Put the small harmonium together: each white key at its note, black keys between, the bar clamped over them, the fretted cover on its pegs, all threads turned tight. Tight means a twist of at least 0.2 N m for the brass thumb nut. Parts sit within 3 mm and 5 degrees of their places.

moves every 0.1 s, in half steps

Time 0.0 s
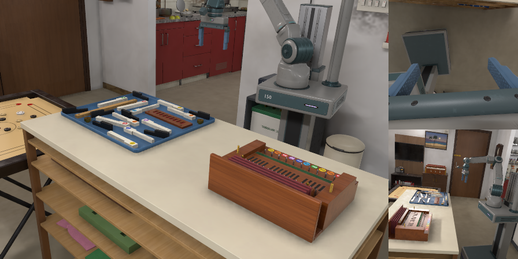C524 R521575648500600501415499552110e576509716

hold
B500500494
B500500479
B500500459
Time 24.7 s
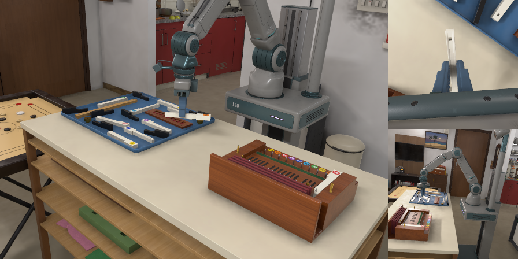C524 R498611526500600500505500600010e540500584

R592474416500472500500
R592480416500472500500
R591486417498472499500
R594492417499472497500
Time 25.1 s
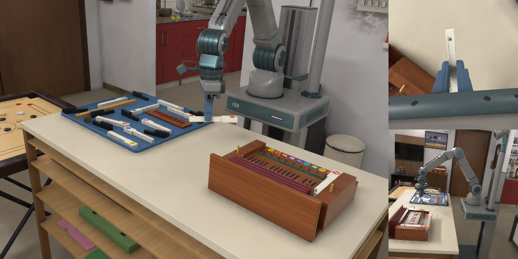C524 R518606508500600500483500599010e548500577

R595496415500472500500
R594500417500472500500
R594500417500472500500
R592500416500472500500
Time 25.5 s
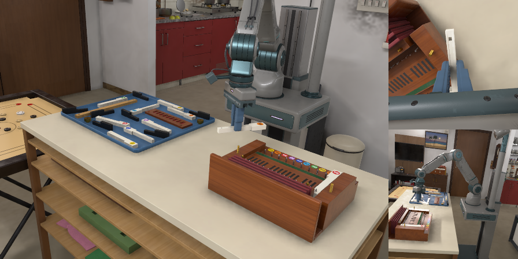C524 R538606490500600501463500593010e554506567

R593500414498472499500e524538446
R595500415498472499500e524544446
R594500417500474500500
R594500417500474500500
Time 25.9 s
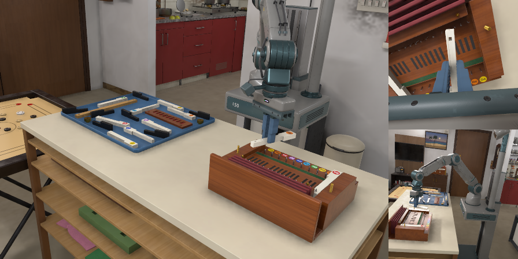C524 R559605472501600501445500583010e560516554

R594500417497472501500
R594500417497472501500
R584508425500474500500
R561530446500482500500
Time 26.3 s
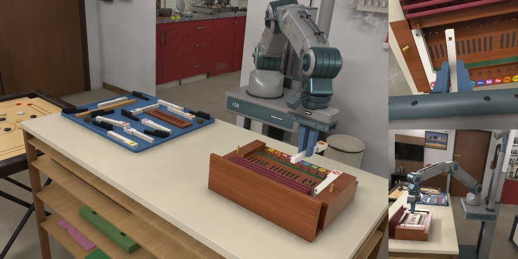C524 R579606454500600501429500570010e570532541

R536542468498490499500
R513534487
R502522497
hold
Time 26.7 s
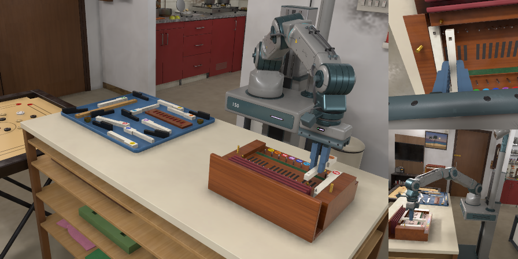C524 R584613450501600500426500567010e573540537

hold
hold
R500500500
R500502500
R498506499500498500500
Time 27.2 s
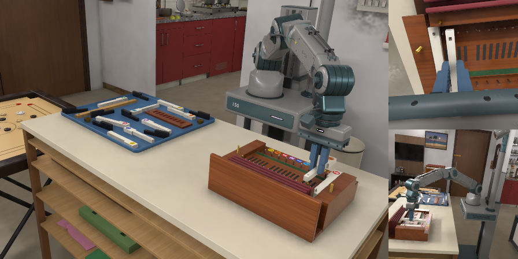C524 R583614450501600500426501567010e573540537

R498508499
R498510499
R498510499502500501500
R498510499
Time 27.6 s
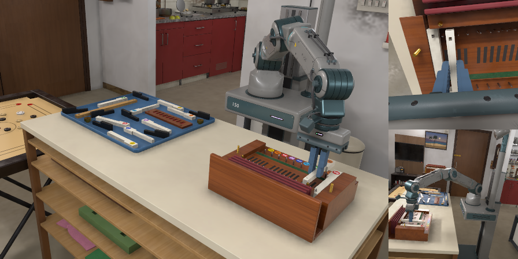C524 R583616450500600501425500566010e573542536

R500510500
R499510502
R499510502
R500512500
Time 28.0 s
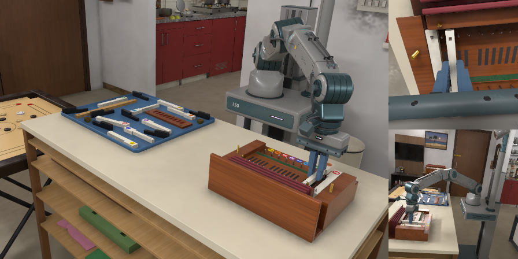C524 R583619450500600501425500566010e573543536

R500512500
R500510500
R500510500
R500510500
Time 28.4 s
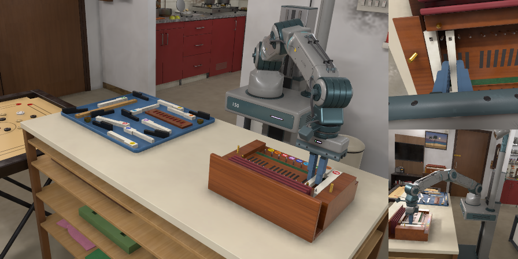C524 R583621450500600501425500566010e573544535

R500508500
R499504502
R499502502
hold
hold
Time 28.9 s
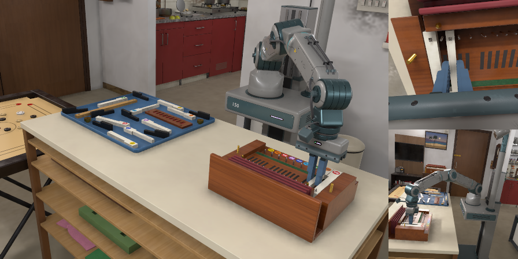C524 R583622450500600500425500566010e573544535

R500502500500500500510
R500502500500500500504
hold
hold
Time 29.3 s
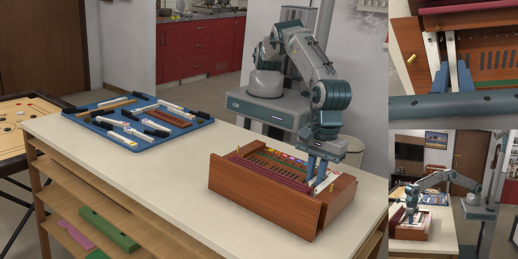C524 R583622450500600501425500566014e573544535

R500492500
R499478502
R498458503
R496434507500502500500
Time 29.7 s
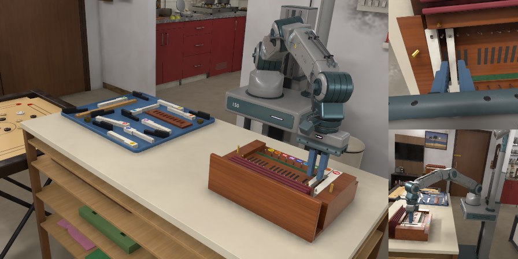C524 R583616450500600500425500567014e573542536

R484434526500508500503
R465462561500516500500
R448484588500522500500
R439494603500526500500e455400573
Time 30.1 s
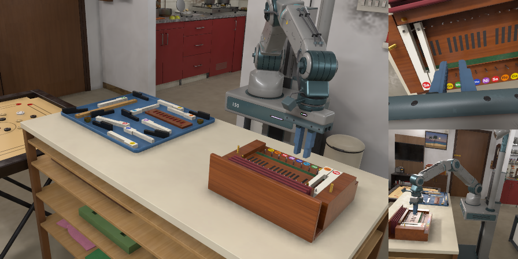C524 R574608464500600500435500576017e569524546

R437498609501528498505
R435500613501528498500
R434500615501530498503
R434500615500530500500
